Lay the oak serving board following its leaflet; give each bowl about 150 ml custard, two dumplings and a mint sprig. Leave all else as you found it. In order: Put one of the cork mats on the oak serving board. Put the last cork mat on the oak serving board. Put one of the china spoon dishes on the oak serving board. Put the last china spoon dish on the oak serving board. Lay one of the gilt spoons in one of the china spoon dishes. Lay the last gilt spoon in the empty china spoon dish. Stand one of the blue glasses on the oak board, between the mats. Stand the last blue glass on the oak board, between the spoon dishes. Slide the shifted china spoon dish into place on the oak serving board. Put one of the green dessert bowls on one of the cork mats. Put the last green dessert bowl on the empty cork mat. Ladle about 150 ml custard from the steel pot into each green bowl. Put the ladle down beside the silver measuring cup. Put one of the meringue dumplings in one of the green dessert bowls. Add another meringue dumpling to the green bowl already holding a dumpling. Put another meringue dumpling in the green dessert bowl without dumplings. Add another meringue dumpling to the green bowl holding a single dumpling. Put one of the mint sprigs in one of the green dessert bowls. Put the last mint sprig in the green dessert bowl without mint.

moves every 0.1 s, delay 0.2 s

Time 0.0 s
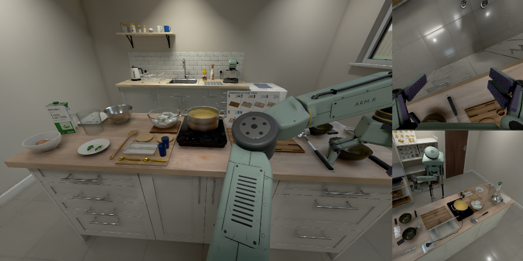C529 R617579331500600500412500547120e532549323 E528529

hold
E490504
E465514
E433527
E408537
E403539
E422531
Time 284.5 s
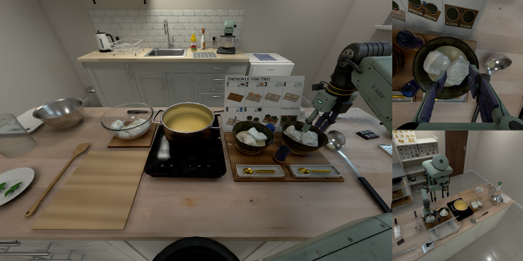C540 R610589357510599510599489509046e582553266 E500540

R454492486499498500500
R447495484499497501500
R445498485499497501500
R444500485499497501500e502501489
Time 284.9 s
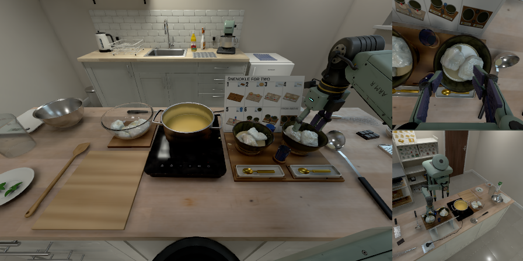C540 R594585353510599510599489511069e581550259 E500540

R444500485499496501500e504508495
R443501485499496502500e503507498
R444502485498496502500
R443502485498496501500
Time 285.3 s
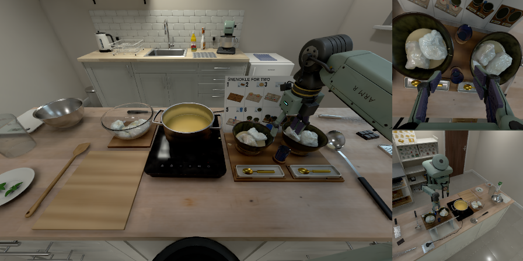C540 R571585346510599510598489516069e582551255 E500540

R444501486499496501500
R443502486499496502500e497496510
R442502486498496502500e498500517
R443503487498496502500e498503524
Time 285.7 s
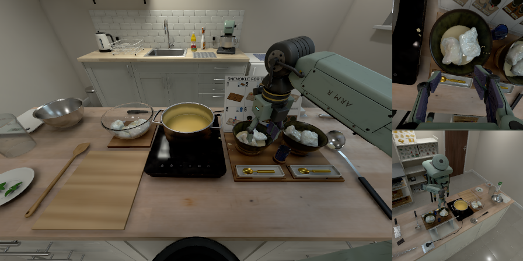C540 R548585340509599509597490522069e581548257 E500540

R443503487498496501500e496500526
R444502488499495501500
R443502488499495501500
R442502488499495502500
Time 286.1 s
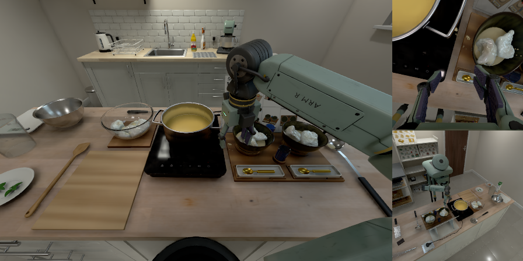C540 R525587335507599508596491527069e579547266 E500540

R441503488499496502500e485497540
R442503489499496502500e483501546
R442503489498495502500e478505553
R443503489498495501500e472500550
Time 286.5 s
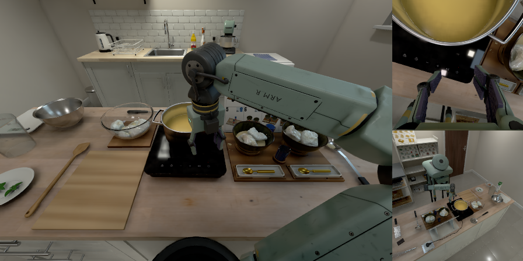C540 R501587330506600507594492534069e572544282 E500540

R442503489499495501500e467504553
R443502491499496501500e462501548
R442502491499495501500e457505550
R443503491499495501500e454500542
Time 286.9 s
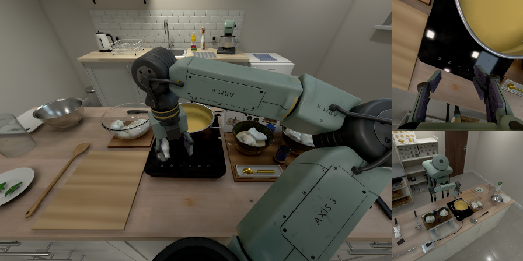C540 R478589325505600506591493540069e559544303 E500540

R443503491499495502500e451502539
R442503491499496502500e447504536
R442503491499496501500e445501530
R442503492499496501500e442503526
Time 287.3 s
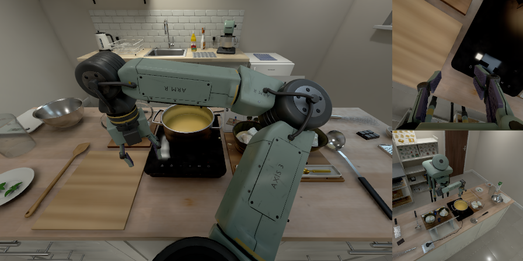C540 R454590322504600504589495546069e538545320 E500540

R443502493500496501500e442508523
R442502493500495502500e441507518
R443503493500495502500e444501510
R442502493499496501500
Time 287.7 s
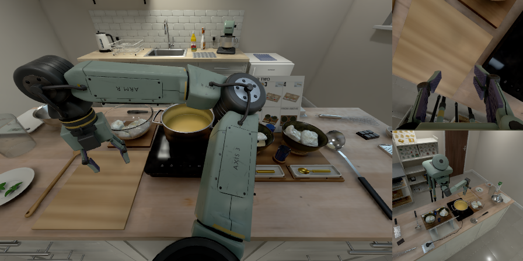C540 R430591318503600503586496551069e513546329 E500540

R443502494499496501500
R442502494500496502500
R442502494500496502500
R443502495500496502500
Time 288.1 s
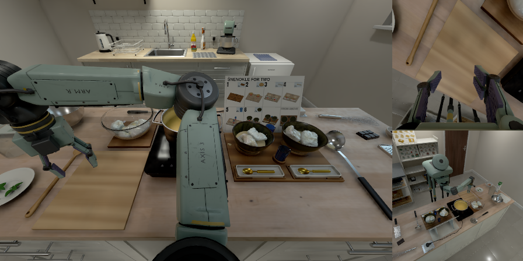C540 R406592315503600502582497557069e490546330 E500540

R443502496500496501500
R442503495500496501500
R443503495500497502500
R442503496500497502500
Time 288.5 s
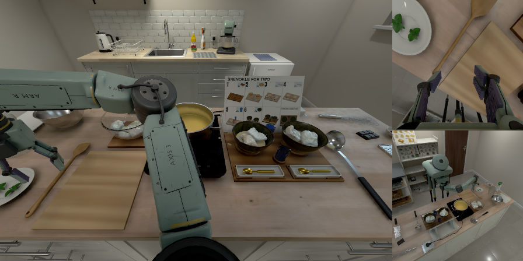C540 R383593313502600501579498561069e466548324 E500540

R443503497500497502500
R448504497500497502500
R457504498500498502500
R469503499
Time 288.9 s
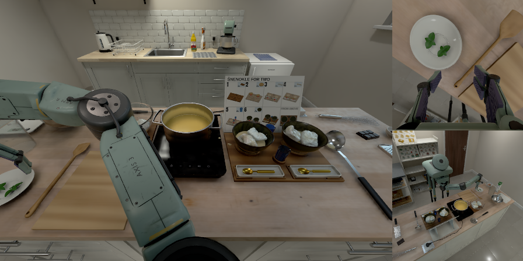C540 R359594310501600500576499565069e445552313 E500540

R479504501501499501500
R489503502
R494503502
hold
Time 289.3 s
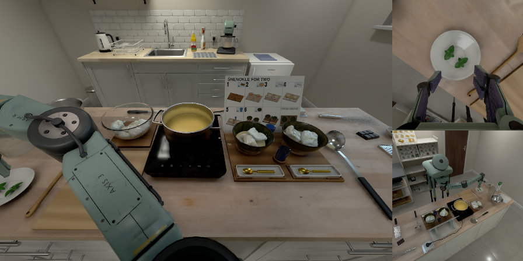C540 R347596309501600499575500566069e435555305 E500540

hold
hold
R501504501500505500465
R501508502500510499500
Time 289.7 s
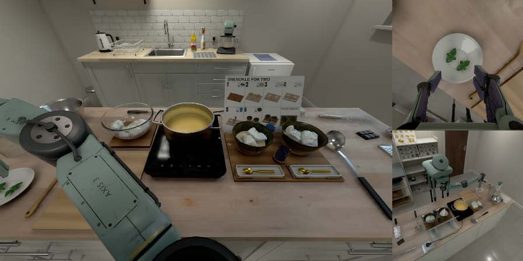C540 R346597310500600500575500566069e434556304 E500540

R502512503500515499500
R502513504500517499500
R503514504501518499500
R503515504501518498500
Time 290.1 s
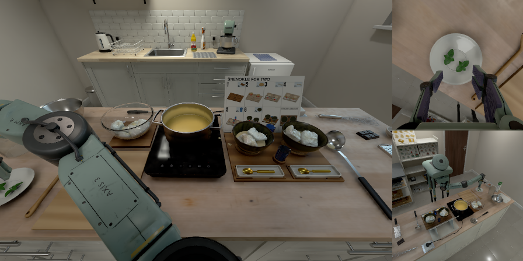C540 R347600310501600500584499554055e435557306 E500540

R503515504500517498500
R503514504500516499500
R503513503500513499500
R502514502500511499500
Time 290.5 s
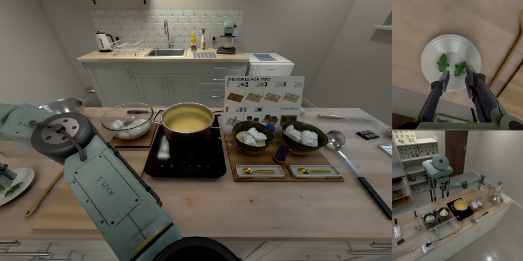C540 R348606312503600500595497532034e435559308 E500540

R501513501
R501511500500502500500
R500508500
R500505500
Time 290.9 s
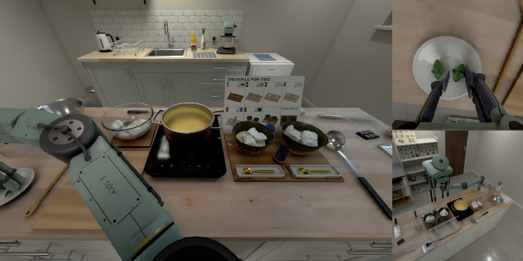C540 R349612313504600499598496519034e436561309 E500540

R500504500
hold
R500503500500500500500
hold
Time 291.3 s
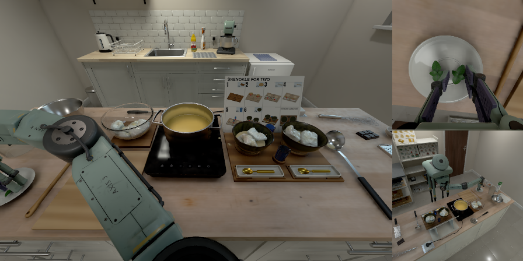C540 R349613313504600500598496519034e436562309 E500540

R500503500500500500489
hold
hold
R499503500
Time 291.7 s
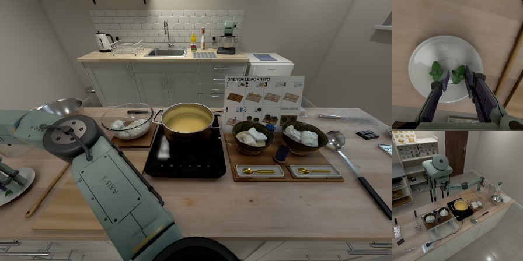C540 R349613313505600500598495519031e436562309 E500540

R499502500
R499496500
R499489500
R500484500
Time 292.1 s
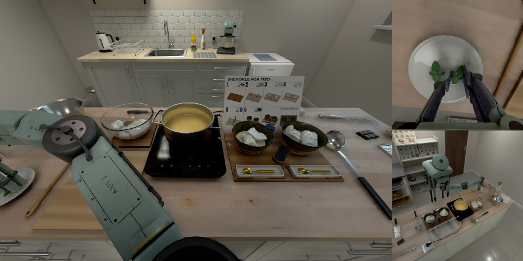C540 R349613313505600500598495519026e436561309 E500540

R500485500
R500489500
R500493500
hold
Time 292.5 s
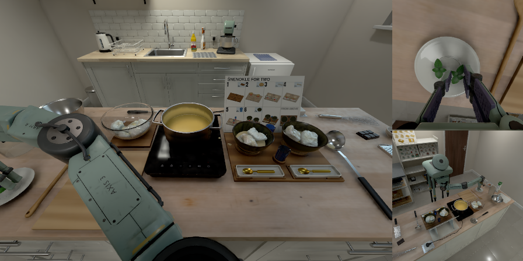C540 R349607313504600500598496519026e435559308 E500540

hold
hold
R506496500
R515492500
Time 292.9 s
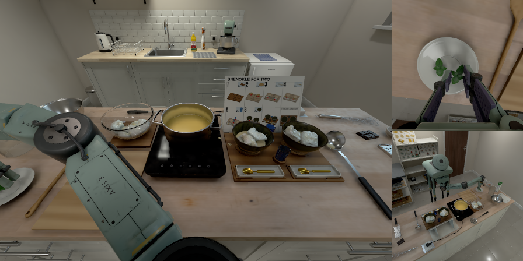C540 R349606313504600500598496519026e436559307 E500540

R528490501
R539492501
R548494501
R554494500
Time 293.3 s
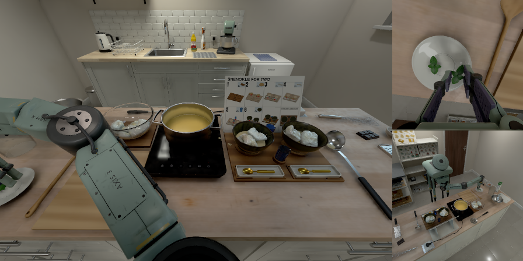C540 R357603313504600500598496519026e446554315 E500540

R556494501e554491526
R555495501499500500500e552493521
R555496501e552494517
R555495501
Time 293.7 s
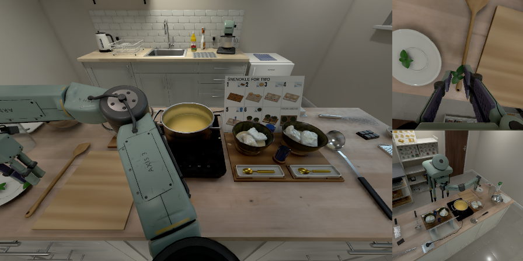C540 R379601313503600500598497519026e468550326 E500540

R555494501
R556494502
R555494502
R555494503
